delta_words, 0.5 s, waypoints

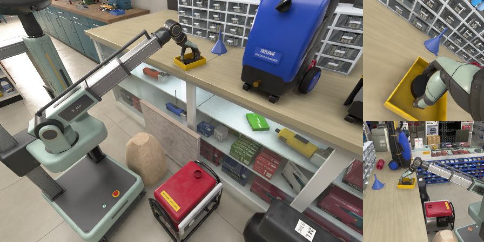R 25 467 1065, 0 100 0, 81 0 59, 73, tips 16 3 124, 21 90 125, 4 91 125, -13 89 122. Camera 1437, -3 67 74, 100 4 0

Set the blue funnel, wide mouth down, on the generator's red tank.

R up 23 close 1t500501500i499501500m500500500r500502500
